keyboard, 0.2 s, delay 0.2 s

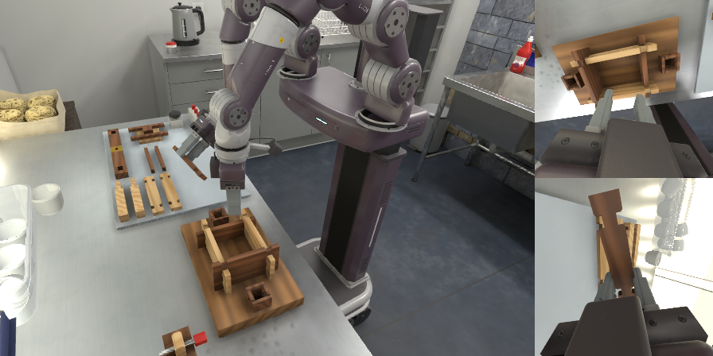R -228 546 870, -66 60 -45, -40 -79 -46, 31. L -55 484 578, 1 100 -1, -5 1 100, 36. Base. Camera 673, 2 58 81, 100 -4 0

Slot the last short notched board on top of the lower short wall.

R> d24 r15 s41 k10 q6 j6 x31 L> a17 r8 w37 e11
